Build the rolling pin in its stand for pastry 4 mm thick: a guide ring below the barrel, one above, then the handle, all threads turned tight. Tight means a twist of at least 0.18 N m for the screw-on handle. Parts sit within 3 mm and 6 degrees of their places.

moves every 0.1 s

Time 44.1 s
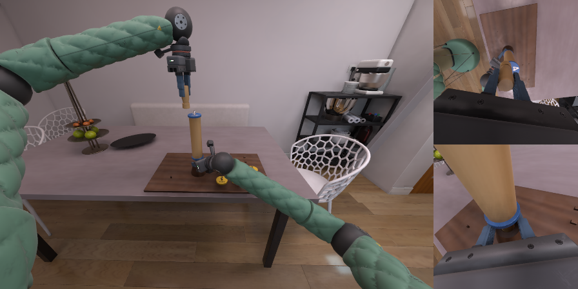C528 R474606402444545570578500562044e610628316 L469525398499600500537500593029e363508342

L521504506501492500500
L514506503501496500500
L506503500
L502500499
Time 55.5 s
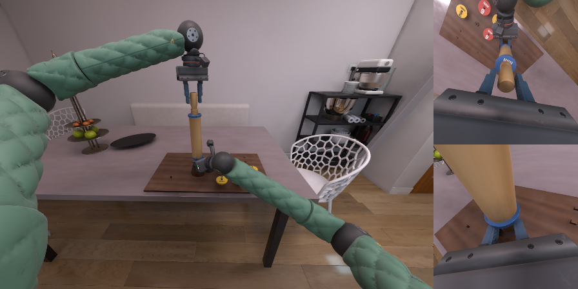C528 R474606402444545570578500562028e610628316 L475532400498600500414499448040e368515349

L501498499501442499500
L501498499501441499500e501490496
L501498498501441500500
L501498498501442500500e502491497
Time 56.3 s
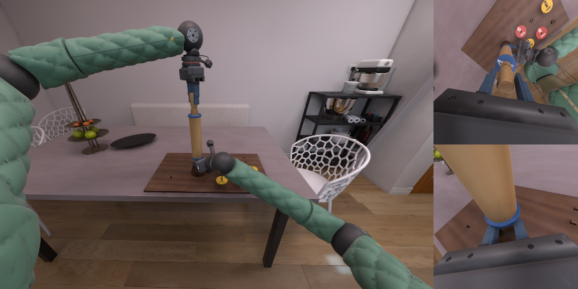C528 R474607402444545570578500562028e610628316 L475532400499600500561501421040e367505344

L501499499501444500500
L501498499501442500500e504487495
L501498498501441500500
L501497498501441500500
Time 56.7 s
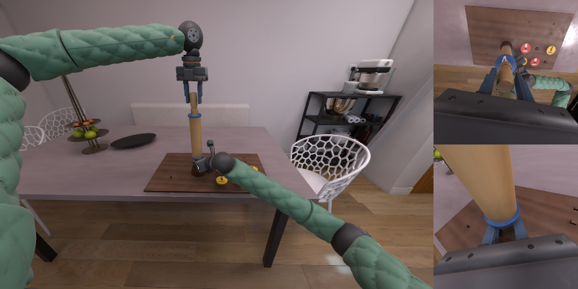C528 R474606402444545570578500562028e610628316 L475532400499600500600501492040e367499340

L500498498501442500500e505488496
L500499499501442500500
L501498498501442500500e506485494
L501498498501443500500
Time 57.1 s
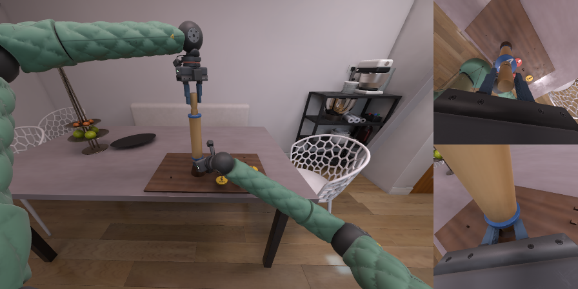C528 R474606402444545570578500562028e610628316 L475532400499600500572501569040e368493337

L501498499501444500500e507486495
L501499499501447500500
L501498499501457500483
L500498498500492500500e504499502
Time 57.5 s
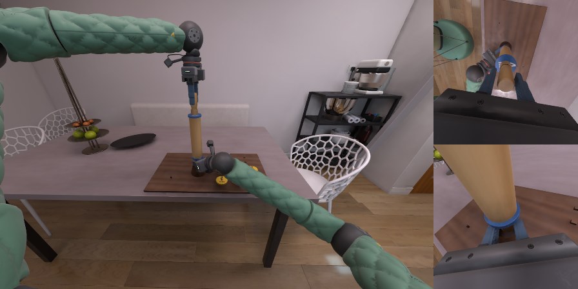C528 R474607402444545570578500562028e610628316 L475532400499600500508500600040e369487333

L500498498499526500500
L501499499499548500500
L501499499499555500500e500518515
L501499498499558500491
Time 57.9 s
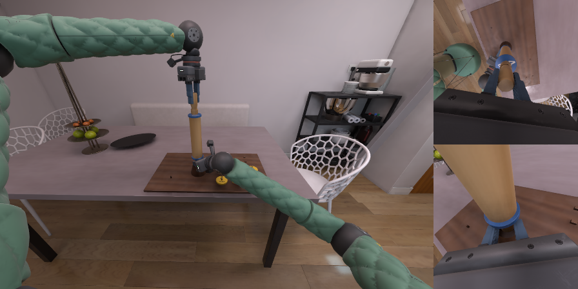C528 R474606402444546570578500562028e610628316 L475532400499600500559501581029e368492336

L501499498499557500500
L501499498499557500500e502517513
L500499498499558500500
L501499498499558501500
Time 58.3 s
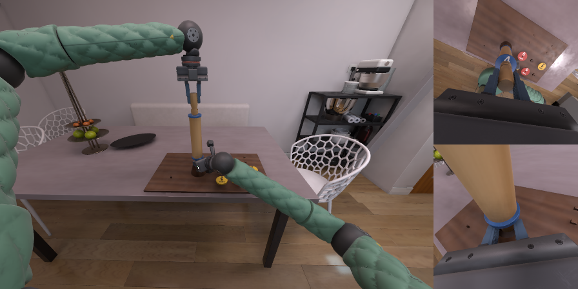C528 R474606402444545570578500562028e610628316 L475532400499600501599501511029e367498340

L501499498499558501500e503517513
L501499498499558501500
L500499498499557501500e504514511
L500499499499557501500
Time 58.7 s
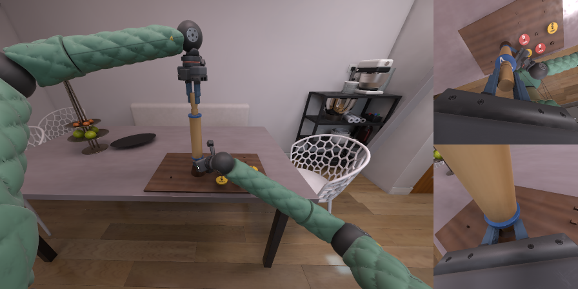C528 R474606402444545570578500562028e610628316 L475532400500600501581501441029e366504343

L500499499499557501500e504514511
L501499499499558501500
L501499498499558501500e504513510
L501499498500558501500
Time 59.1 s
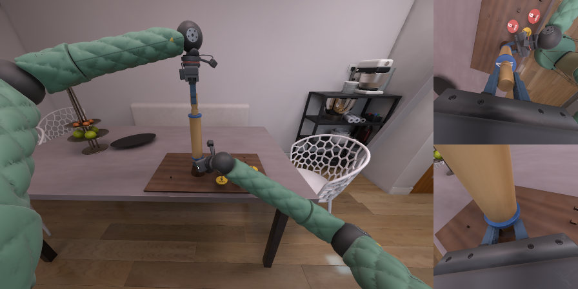C528 R474606402444545570578500562028e610628316 L475532400500600500501500400029e367509346

L500499498500558501500e504513509
L500499499499558501500
L501499499499558501500e505512509
L501499498499558501500
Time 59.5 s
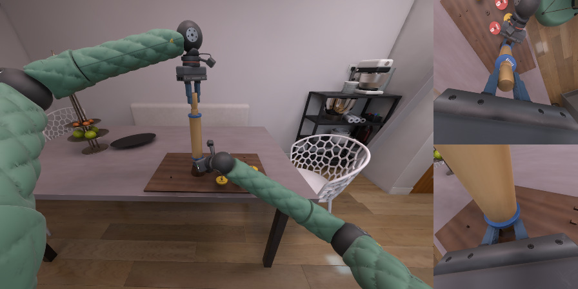C528 R474606402444545570578500562028e610628316 L475532400499600500426500433029e367514348

L501499498499557501500e505512509
L500499498499557501500
L500499498499557501500e504509507
L500499498499554501500e503498501
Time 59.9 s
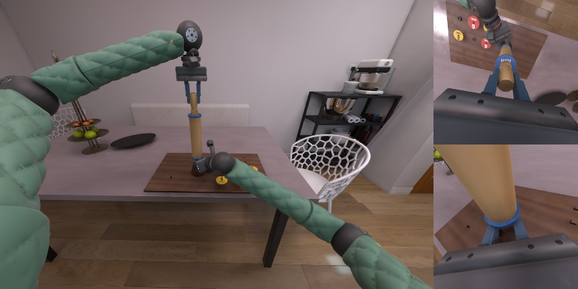C528 R474606402445545570578500562028e610628316 L475532400500600500400500509029e367518351

L501499498499543501511
L501499498500509501500e504498502
L501499499500474501500
L501498498500453501500e502491498
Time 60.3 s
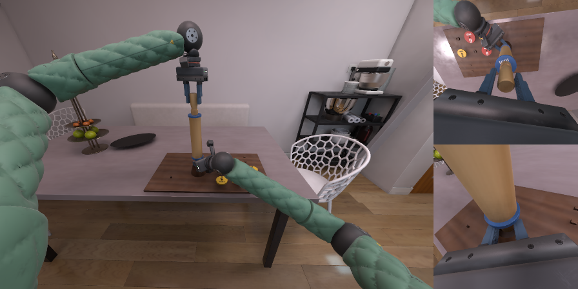C528 R474607402444546570578500562028e610628316 L475533400499600500404499527040e367516349

L501498498500444500500
L501497499501443500500e502491497
L500498499501442500500
L500498498501443500500e502490496
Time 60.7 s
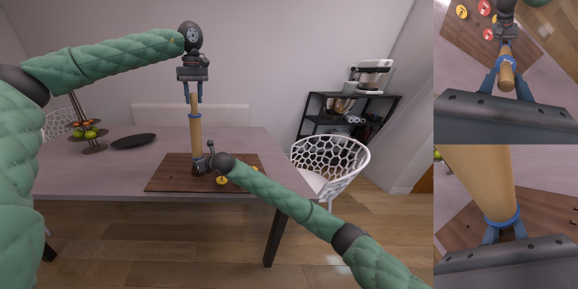C528 R474606402444545570578500562028e610628316 L475532400499600500414499449040e367511347

L501498498501442500500
L501498499501442500500e502489496
L501498499501442500500
L501498499501443500500e502491497
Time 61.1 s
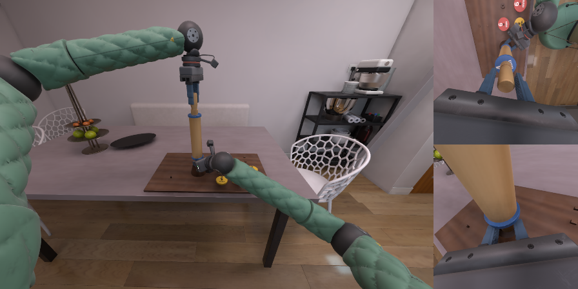C528 R474606402444545570578500562028e610628316 L475532400499600500471500404040e367506344

L501498498501443500500
L501498498501442500500e504488496
L501499498501443500500
L501498498501443500500e504487495
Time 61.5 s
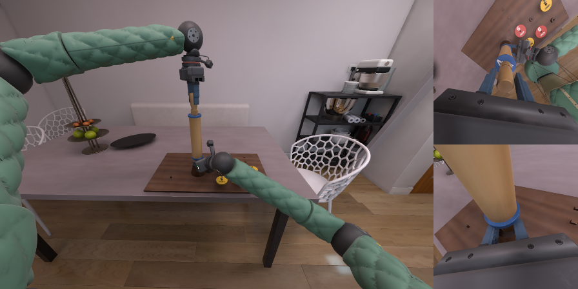C528 R474606402444545570578500562028e610628316 L475532400499600500559501419040e367501341

L501499499501441500500
L501497499501442500500e505486495
L500498499501443500500
L500498498501443500500e506487495
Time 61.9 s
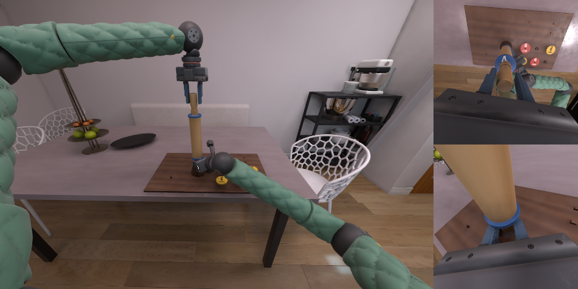C528 R474607402444545570578500562028e610628316 L475533400499600500600501491040e368495338

L501498498501443500500
L501498499501442500500e508484494
L501498499501442500500
L501498498501442500500
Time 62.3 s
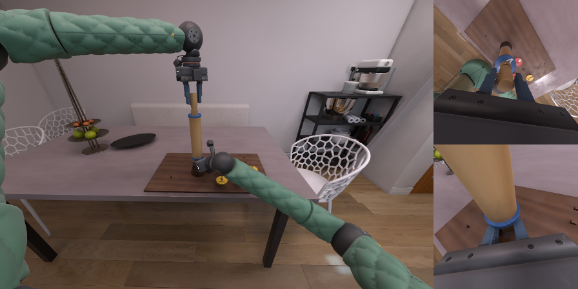C528 R474606402444545570578500562028e610628316 L475533400499600500581501559040e369488333

L500498498501442500500
L501499499501447500500e506496502
L501498499500454500500
L501499499500472500500
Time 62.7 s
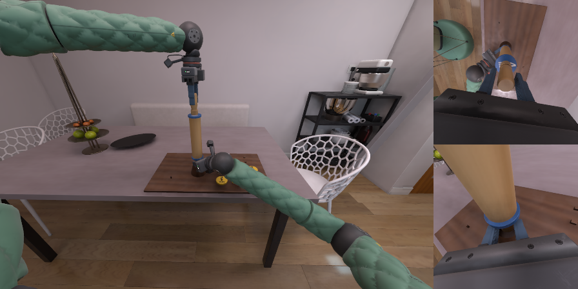C528 R474607402444545570578500562028e610628316 L475533400499600500507500600040e370484331

L501498498500489500500
hold
hold
L500498499500515500483
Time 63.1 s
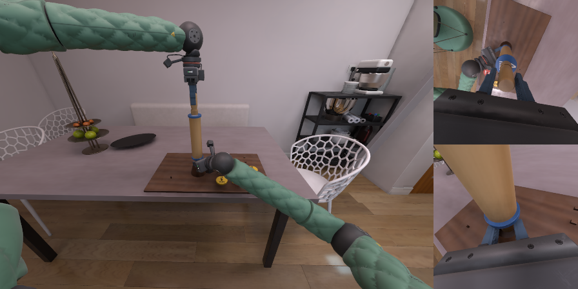C528 R474607402444545570578500562028e610628316 L475533400499600500497500600040e370483331

L500498499500531500500
L501499499500545500500
L501499498500553500500e500518514
L501499498499556500500
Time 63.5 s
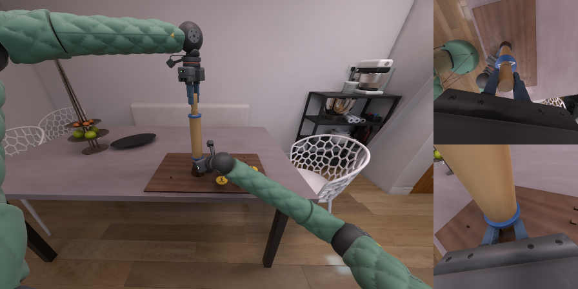C528 R474607402444545570578500562028e610628316 L475533400499600500553500585029e369489334

L501499498499557500491
L501499499499558500500e501518515
L501499498499558500500
L501499498499558501500
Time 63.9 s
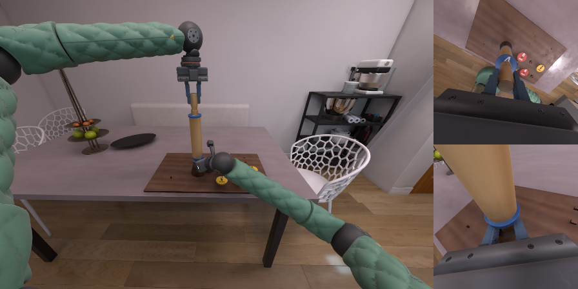C528 R474607402444545570578500562028e610628316 L475533400499600500596501527029e367496338

L500499498499557501500e502517512
L500499498499558501500
L500499498499558501500e503515511
L501499499499558501500
